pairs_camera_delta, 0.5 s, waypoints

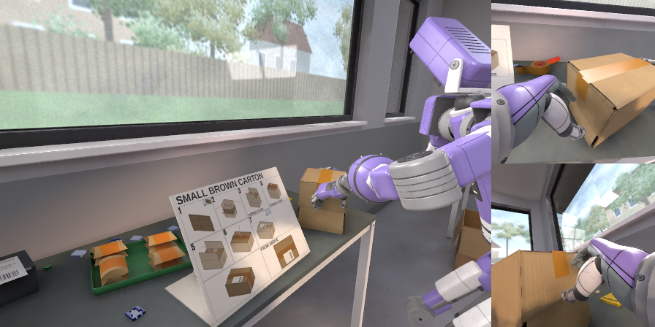R 377 81 1268, -61 41 -68, -64 -76 11, 57, tips 15 11 124, 21 83 125, 4 83 125, -12 84 121. L 306 144 972, 30 69 67, 85 13 -51, 58, tips 15 -10 125, 21 -83 125, 4 -84 125, -13 -84 121. Base. Camera 477, 2 -98 -22

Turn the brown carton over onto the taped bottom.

R: position x=-6 y=+0 z=-17 rotation rx=-0.5 ry=+0.1 rz=-1.0 grip=+1 thumb thumb_x=+0 thumb_y=+0 thumb_z=+0 index index_x=+0 index_y=-1 index_z=+0 middle middle_x=+0 middle_y=+0 middle_z=+0 ring ring_x=+0 ring_y=+1 ring_z=+0 | L: position x=+6 y=-8 z=+17 rotation rx=+0.0 ry=-0.1 rz=+0.0 grip=+1 thumb thumb_x=-1 thumb_y=+0 thumb_z=-1 index index_x=+0 index_y=+0 index_z=+0 middle middle_x=+0 middle_y=+1 middle_z=+0 ring ring_x=+0 ring_y=+0 ring_z=+0 | base forward=+0 left=+0 turn_left=+0.0
